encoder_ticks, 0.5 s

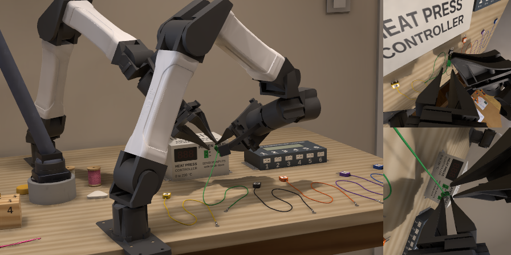R joints 9 26 100 53 24 -27, 364 -101 86, -14 91 -40, -52 28 81, 15. L joints 65 18 102 19 103 -64, 331 -105 97, 47 -49 -73, 64 -38 67, 19. Camera -326 -1316 413, 44 87 -20, 89 -46 -4
2152,2340,3190,2650,2316,1740,15,2792,2255,3211,2259,3221,1315,19

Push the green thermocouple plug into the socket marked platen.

2152,2340,3190,2650,2316,1740,5,2775,2292,3192,2246,3203,1302,15
